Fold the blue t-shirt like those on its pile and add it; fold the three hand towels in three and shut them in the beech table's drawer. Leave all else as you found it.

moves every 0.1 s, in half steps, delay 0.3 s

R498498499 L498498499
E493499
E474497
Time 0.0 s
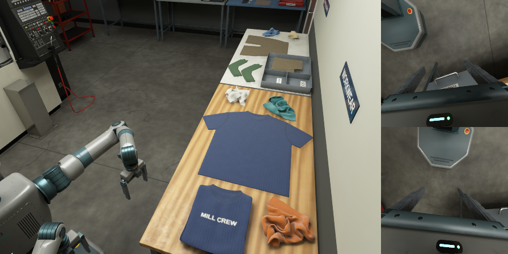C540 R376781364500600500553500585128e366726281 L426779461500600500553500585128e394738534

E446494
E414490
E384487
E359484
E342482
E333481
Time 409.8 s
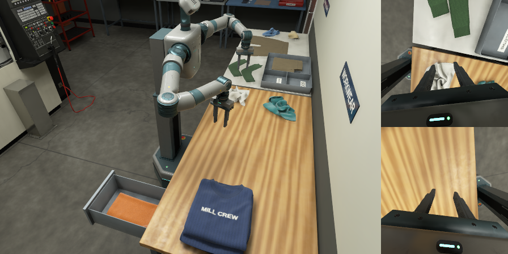C540 R543736544499600499422500563059e472668497 L604736724500600500600500502059e577664804

hold
hold
hold
R502498506
R508498516500498500500
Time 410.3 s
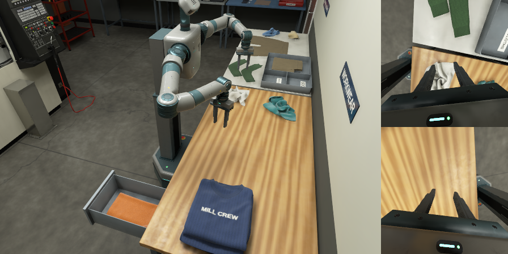C540 R543736544499600500422500563059e472668497 L604736724500600500600500502059e577664804

R518498534
R528500552500496500500
R541502570500494500500
R551504586500492500503
R556506595500492500500
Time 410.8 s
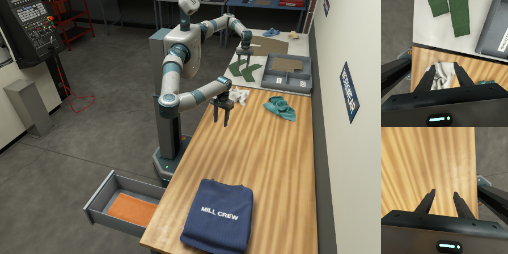C540 R544736546499600500422500562059e475669497 L604736723500600500600500502059e578664804

R556506601500492500500
R557508603500492500500
R555510604501490497500e630528546
R554512602501490497500
R554514602501492497500
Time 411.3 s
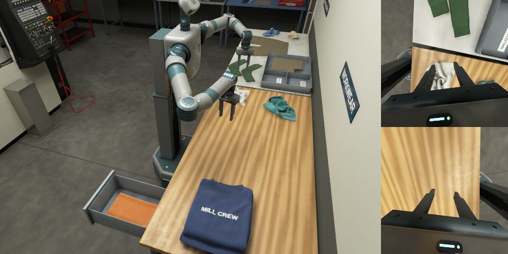C540 R555737563499600499419500558062e499676500 L604736723500600500600500502059e578664804

R553514602502492499500
R551516603502492499500
R548518602500490500500
R548518602500490500500
R546518601502490499500
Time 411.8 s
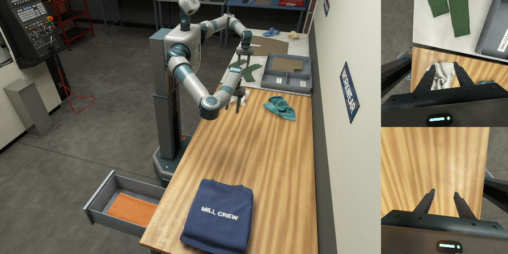C540 R568740587500600500415500553062e530683514 L604736724500600500600500502059e577664804

R546520601501492497503
R544520601501492497500
R542522604501492497500
R544522609501492497500
R544526614501490497500
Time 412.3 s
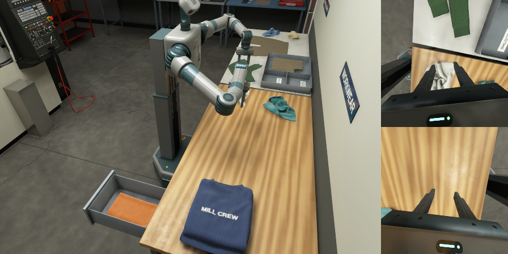C540 R577744606499600500412499547063e547688528 L604736724500600500600500502059e577664804

R546530620502490499500
R546534621500490500500
R545540618500490500500
R541542613501490497500
R537548599501490497500
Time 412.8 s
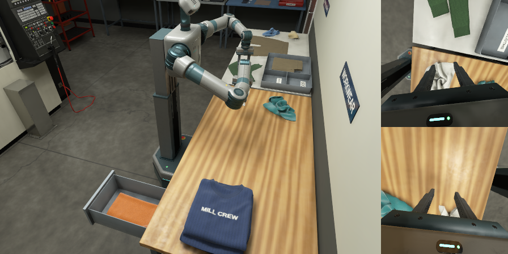C540 R587750630500600500409500541065e562693549 L604736724500600500600500502059e577664804

R530554585501490497500
R522560562501492497500
R514568542501494497500
R508572523
R502570512e491530518
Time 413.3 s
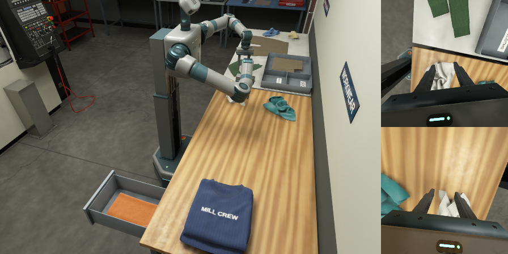C540 R596759653499600500406499535065e571697572 L604736724500600500600500502059e578664804

R499558504
R501540502
R498522501
hold
R497500499
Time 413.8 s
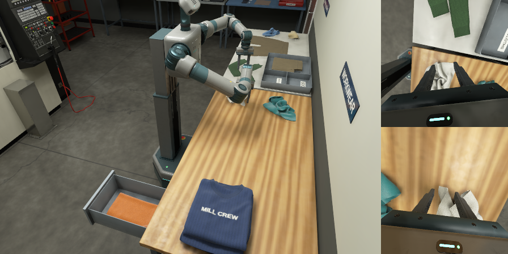C540 R598775659500600500405500532065e570705579 L604736724500600500600500502059e578664804

hold
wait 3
R497504499
R499508498
R497512499
R499512498
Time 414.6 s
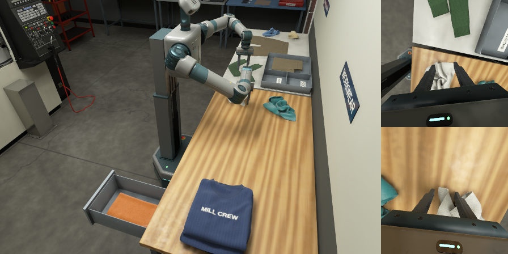C540 R598777659500600500405500532065e570705579 L604736724500600500600500502059e578664804

R497506499
R497500499
hold
R497498499
R497500499
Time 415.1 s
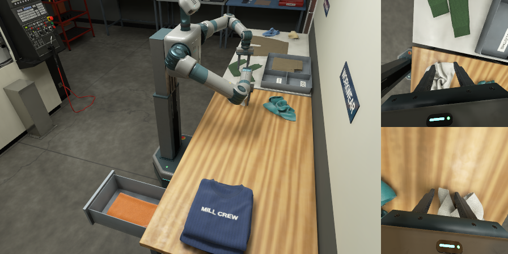C540 R599779659500600500405500532065e569707579 L604736724500600500600500502059e578664804

R497502499500500500495
R497504499
R497504499
R497504499
R497504499500500500493
hold
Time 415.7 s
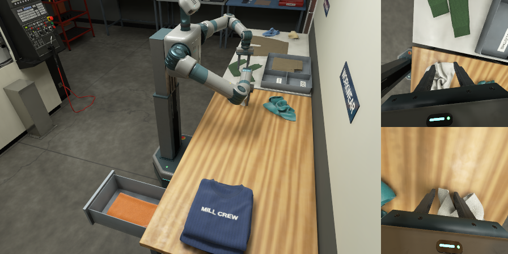C540 R598780659500600500405500532060e569707579 L604736724500600500600500502059e578664804

R497502499500500500494
hold
R497502499500500500490
R497502499500500500490
R497502499500500500495
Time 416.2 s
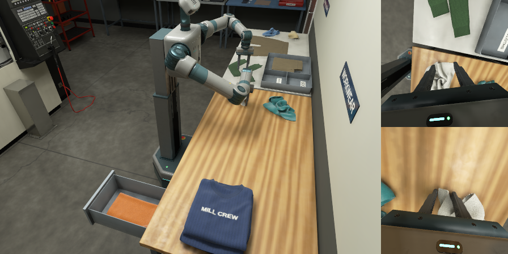C540 R599780659500600500405500532047e569707579 L604736724500600500600500502059e578664804

hold
R497502499500500500492
hold
R497502499500500500493
hold
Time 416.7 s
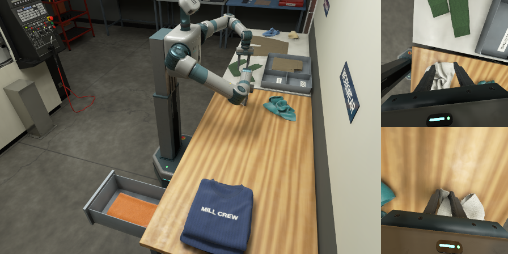C540 R599780659500600500405500532026e569707579 L604736724500600500600500502059e578664804

R497502499500500500503
hold
R497502499500500500492
R497502499500500500490
R496502499500500500496
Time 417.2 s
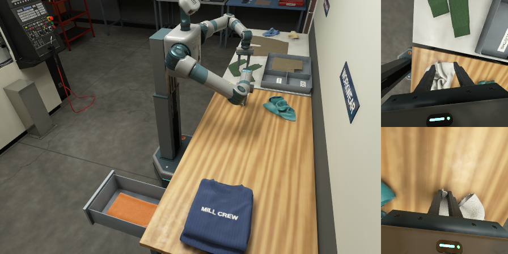C540 R599780659500600500405500532022e569707579 L604736724500600500600500502059e578664804

R496502499500498500503
R496502499500498500496
hold
R497500499500500500500
hold
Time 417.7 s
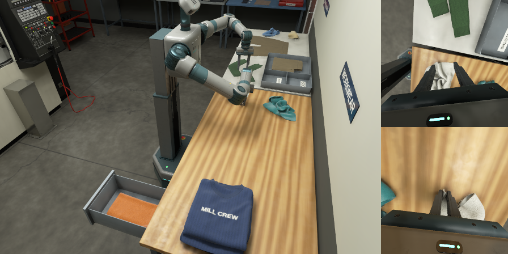C540 R599780659500600500405500532015e569707579 L604736724500600500600500502059e578664804

R497502499500500500495
R497502499500500500495
hold
hold
hold
hold
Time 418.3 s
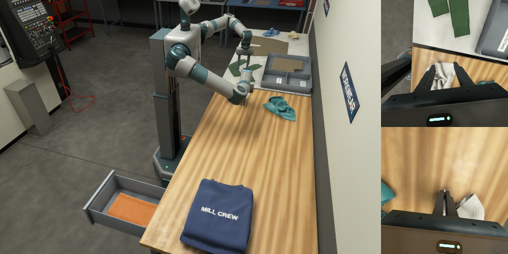C540 R599780659500600500405500532007e569707579 L604736724500600500600500502059e578664804

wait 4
R497494499
R497490499
R498476501
R498462501
R498446501
R498434501
R498426501
R498424501
R500424500
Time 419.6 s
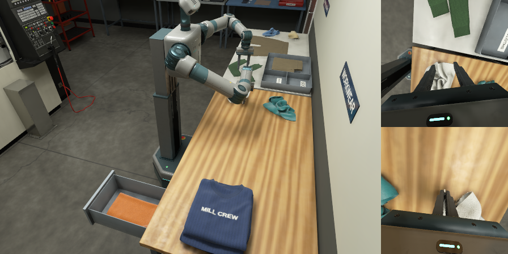C540 R599775659500600500405500532007e570705579 L604736724500600500600500502059e578664804

R498422501
R499422498
R497422499
R499422498
R499422498e516448499
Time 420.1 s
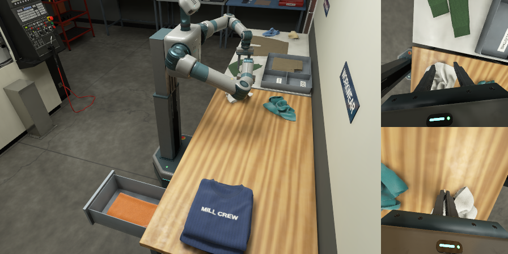C540 R599760659500600500405500532007e573697578 L604736724500600500600500502059e578664804

R499422496e520426497
R500422494e519418493
R500422494
R501422491
R501422491e510426492
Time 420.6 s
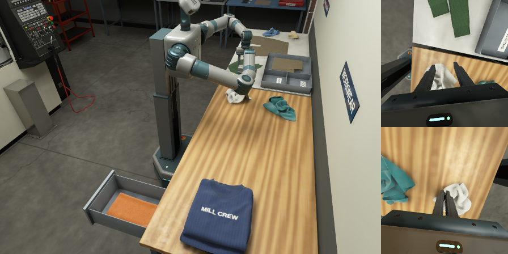C540 R599744659500600500405500532007e576687578 L604736724500600500600500502059e578664804

R502422489e509414489
R502420489
R500422487
R500422487e502440493
R501422485e497422491
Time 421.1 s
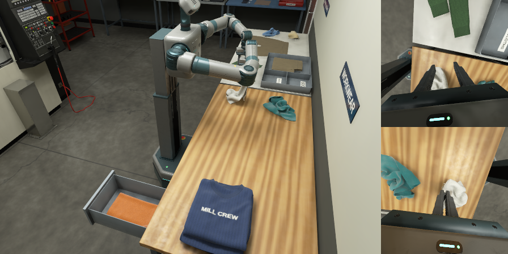C540 R600727658500600500405500532007e579670576 L604736724500600500600500502059e578664804

R503422484e497422491 Le502498499
R503424484e495434491
R501424485e495448491
R500428483e492436494
R500426483e487424492
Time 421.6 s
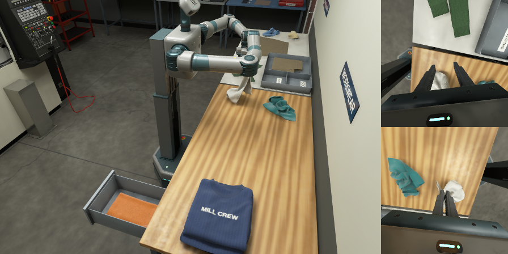C540 R601712655500600500405500532007e579655574 L604736724500600500600500502059e578665804

R500426483e487430492
R499424479e487442492
R498424477
R499424473e483448487
R498424471e476432485
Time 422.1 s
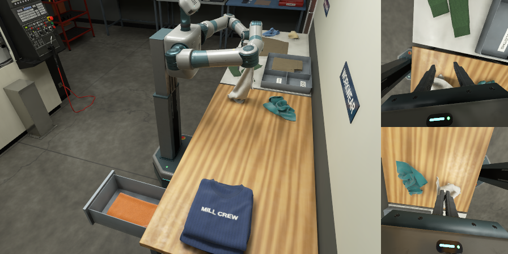C540 R602696652500600500405500532007e577641572 L604736724500600500600500502059e578665804

R497422467e473430484
R496422465e474442481
R496424463e474448481
R495426461e468438481
R494428458e466438480
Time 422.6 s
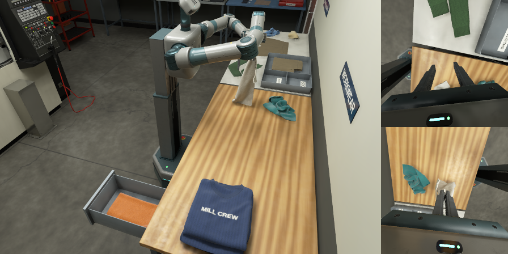C540 R602680647500600500405500532007e572628568 L604736724500600500600500502059e578664804

R493430456e466446480
R493432456e461444480
R492436454e461446480
R492438452e465456478
R492442452e471470478
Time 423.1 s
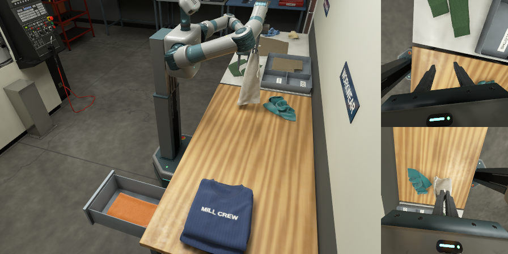C540 R602664638500600500405500532007e564613562 L604736724500600500600500502059e578665804

R493448449e469470477
R493452449e463462479
R490456446e462466475
R489458443e465474472
R487460437e458472470
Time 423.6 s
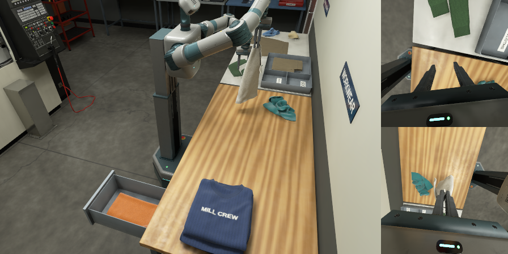C540 R601653629500600500405500532007e558606558 L604736724500600500600500502059e578664804

R485464431e455472467
R484466429e456480465
R484470429e464490464
R484474436e464488470
R487480445e464482476
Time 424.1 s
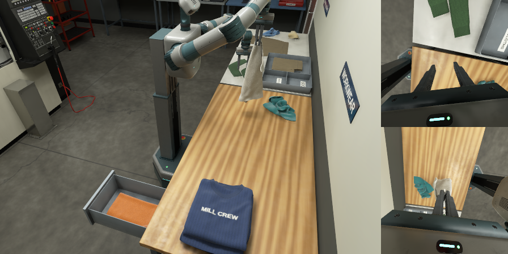C540 R599644617500600500405500532007e548599552 L604736724500600500600500502059e577664804

R490486459e471484485
R491488474
hold
R495496493
hold
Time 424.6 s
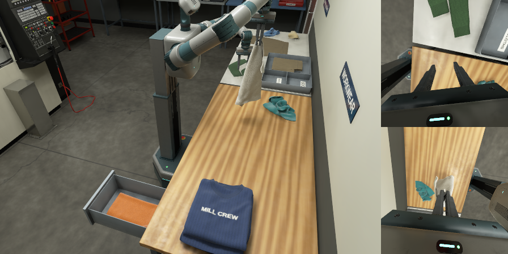C540 R597640604500600500405500532007e540595545 L604736724500600500600500502059e577664804

hold
hold
hold
hold
hold
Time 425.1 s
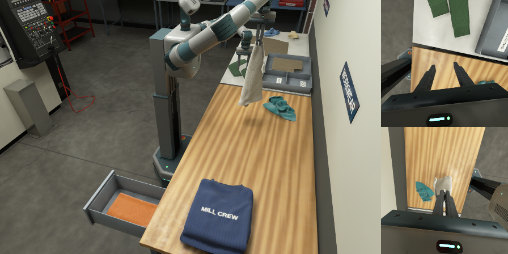C540 R597639603500600500405500532007e539595544 L604736724500600500600500502059e577664804

R495498498
hold
hold
R495498498
hold
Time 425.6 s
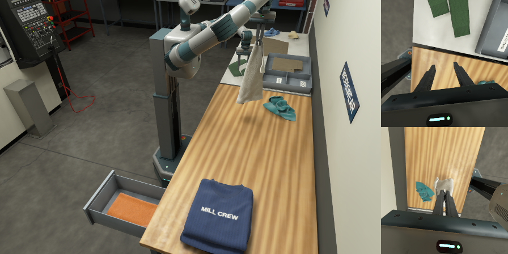C540 R597639603500600500405500532007e539595544 L604736724500600500600500502059e577664804

hold
hold
hold
hold
hold
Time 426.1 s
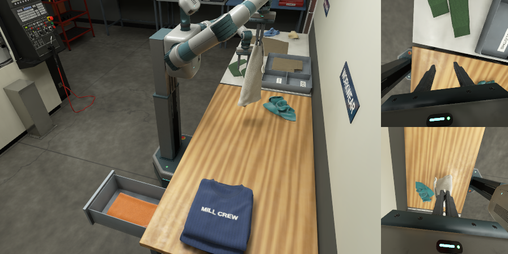C540 R596639602500600500405500532007e539595544 L604736724500600500600500502059e577664804

hold
hold
hold
hold
hold
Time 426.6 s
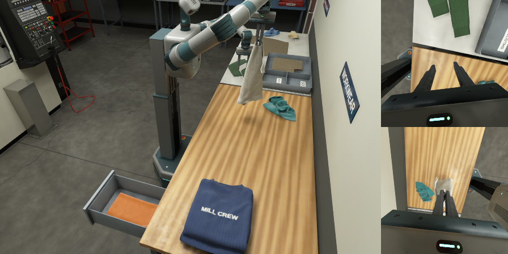C540 R596639602500600500405500532007e539595544 L604736724500600500600500502059e577664804

hold
hold
hold
hold
hold
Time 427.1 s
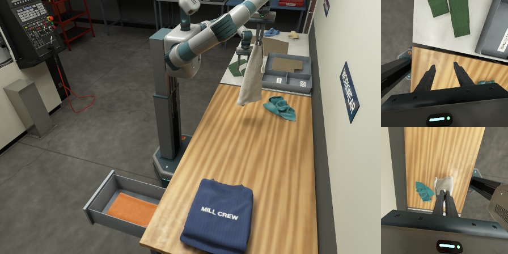C540 R596639602500600500405500532007e539595544 L604736724500600500600500502059e577664804

hold
hold
hold
hold
hold
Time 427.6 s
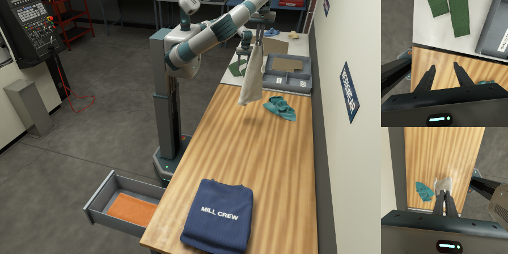C540 R596639602500600500405500532007e539595544 L604736724500600500600500502059e577664804

hold
hold
hold
hold
hold
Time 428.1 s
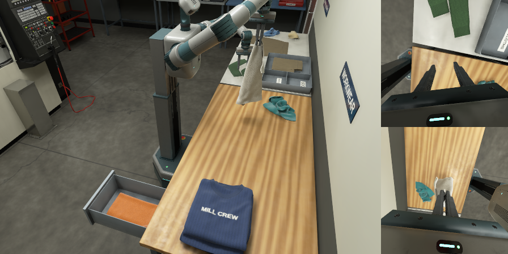C540 R596639602500600500405500532007e539595544 L604736724500600500600500502059e577664804

hold
hold
hold
hold
hold
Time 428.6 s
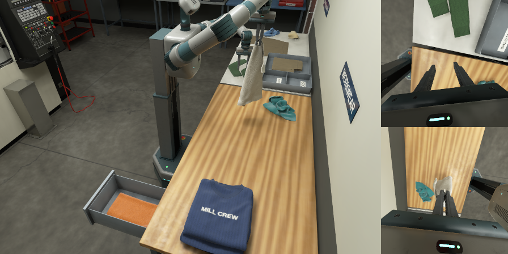C540 R596639602500600500405500532007e539595544 L604736724500600500600500502059e577664804

hold
hold
hold
hold
hold
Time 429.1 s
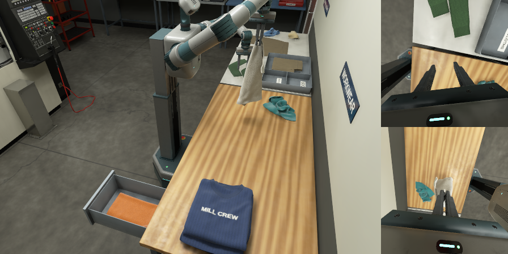C540 R596639602500600500405500532007e539595544 L604736724500600500600500502059e577664804

hold
hold
hold
hold
hold
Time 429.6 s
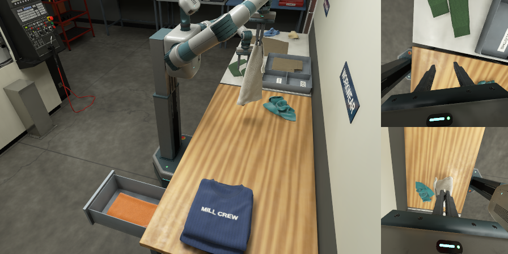C540 R596639602500600500405500532007e539595544 L604736724500600500600500502059e577664804

hold
hold
hold
hold
hold
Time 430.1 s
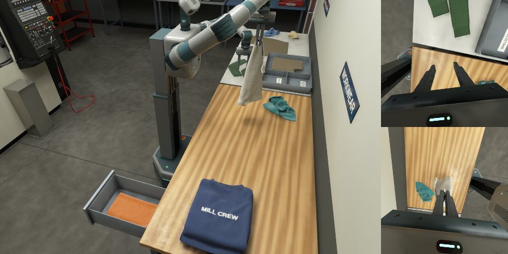C540 R596639602500600500405500532007e539595544 L604736724500600500600500502059e577664804

hold
hold
hold
hold
hold
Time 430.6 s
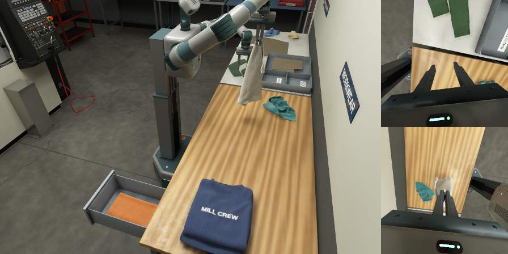C540 R596639602500600500405500532007e539595544 L604736724500600500600500502059e577664804

hold
hold
hold
hold
hold
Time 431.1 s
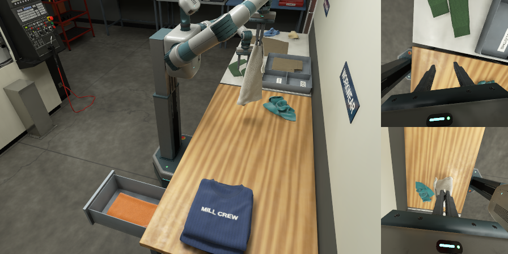C540 R596639602500600500405500532007e539595544 L604736724500600500600500502059e577664804

hold
hold
hold
hold
hold
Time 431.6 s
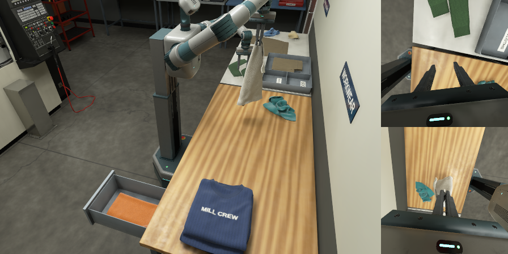C540 R596639602500600500405500532007e539595544 L604736724500600500600500502059e577664804

hold
hold
hold
hold
hold
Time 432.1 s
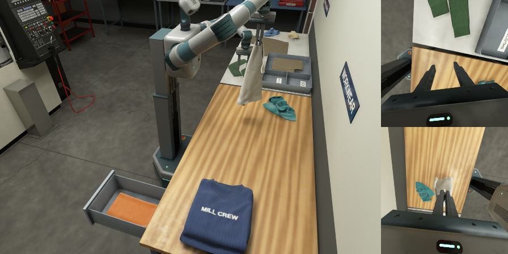C540 R596639602500600500405500532007e539595544 L604736724500600500600500502059e577664804

hold
R497498499500502500500 L499496496
R497498499500506500500 L498492494497500499500
R499498498500512500500 L500484487494500500500
R501498497502520499500 L500478481491500499500
R503496497502526499500 L499470473487500500500
R504496494500532500500 L501464468485500499500
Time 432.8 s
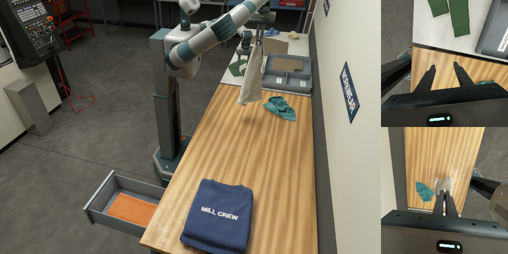C540 R597639602500600500406500533007e539595544 L604736723500600500600500502059e578664804

R504496494500536500500 L502460463483500500500
R505498496500538500500 L501458461481500500500
R505498496500540500500e495488510 L501460461481500500500
R507498495499540498500 L501458460481500500500
R504496494499540498500 L501458460482500498500
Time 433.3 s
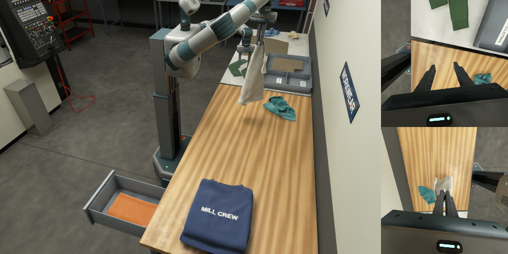C540 R598639602500600500413500550007e538594545 L605730718500600491600500502059e577663805

R505496496499538498500 L498458458480500498500
R504496494502538499500 L500460458480500498500
R506496494502538499500 L500460458481500500497
R507496495500540500500 L500460458481500500500
R507498495500540500500e498488513 L500460458481500500500
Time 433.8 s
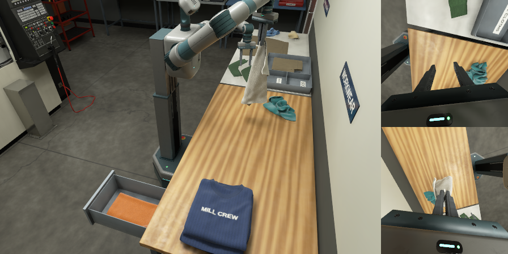C540 R600639601500600500431500573007e537591547 L606722710501597478600500502059e577662805

R505498496500540500500 L498460458481500500500
R505498496500538500500 L498460458480500498500
R505496496500538500500 L498460456480500498500
R505496496499538498500 L497462454480500498500
R506496494499540498500 L497462454481500500500
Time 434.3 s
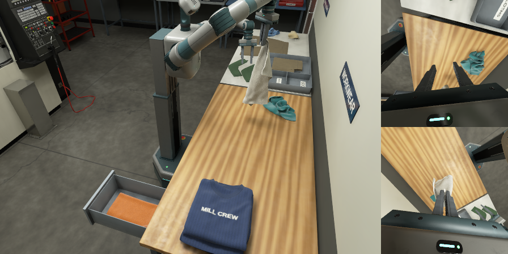C540 R602638601500600500455500589007e536589549 L606714701500593464600500502056e577661805

R504498494499540498500 L498462456481500500500
R504498494500540500500e500490513 L498462456481500500500
R505498496502538499500 L497464454483500500500
R505498496502538499500 L497464454483500500500
R505498496500538500500 L497464454480500498497
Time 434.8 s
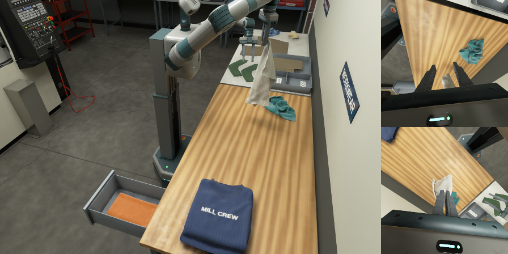C540 R604638600500600500481500598007e536587551 L606706692501588452600500502056e578660804

R504498494500540500500 L497464454480500498500
R505498496500540500500e501490516 L495464455481500500500e508496493
R505498496499540498500 L495464455483500500500
R504498494499538498500 L494464453483500500500
R504498494499538498500 L494466453483500500500
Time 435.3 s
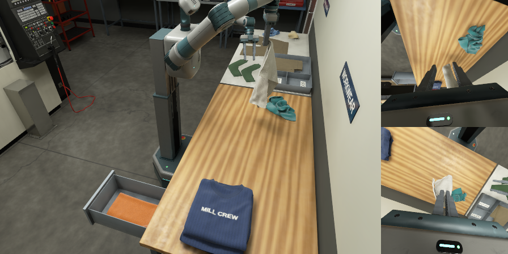C540 R606638599500600500509500600007e535585553 L606699683501581441600500502053e580660802

R504498494500538500500 L494466453483500500500
R505498496500540500500 L494466453483500500500
R505498496500540500500e501492516 L494466453483500500500
R505498496500540500500 L492466452482500498500
R505498496500538500500 L492466452482500498500
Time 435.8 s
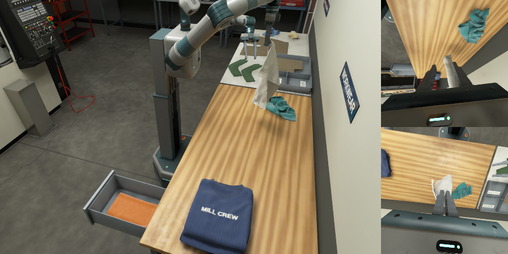C540 R607638599500600500537500593007e535583555 L606692674501573431600500502053e583660800

R505498496502538499500 L492466452483500500500
R504496494501538497500 L494466451483500500497
R504498494499540498500e501492515 L493468449483500500497
R504498494499540498500 L491468450483500500500
R503498497500540500500 L491468450483500500500
